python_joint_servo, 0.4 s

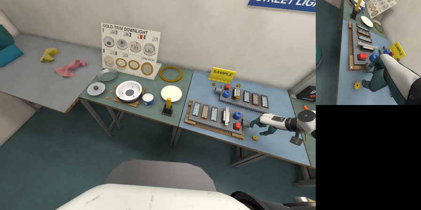R joints -9 66 88 95 -55 -55, 378 -498 80, 0 0 -100, 75 66 0, 21, tips 15 22 125, 15 72 125, 6 43 74, -10 40 67, -22 39 60. Torso joints 437. Base. Camera 63 -2 709, 57 4 -82, 7 -100 0
arm.servo_j([-0.149, 1.144, 1.537, 1.661, -0.967, -0.954])
arm.gripper.move(0.021)
arm.move_thumb(0.015, 0.022, 0.125)
arm.move_index(0.015, 0.072, 0.125)
arm.move_middle(0.006, 0.043, 0.074)
arm.move_ring(-0.010, 0.040, 0.067)
arm.move_little(-0.022, 0.039, 0.060)
torso.move(0.437)
base.move(0.000, 0.000, 0.000)

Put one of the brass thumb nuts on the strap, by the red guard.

arm.servo_j([0.148, 0.975, 1.217, 1.597, -1.433, -1.491])
arm.move_thumb(0.015, 0.021, 0.125)
arm.move_little(-0.021, 0.039, 0.060)
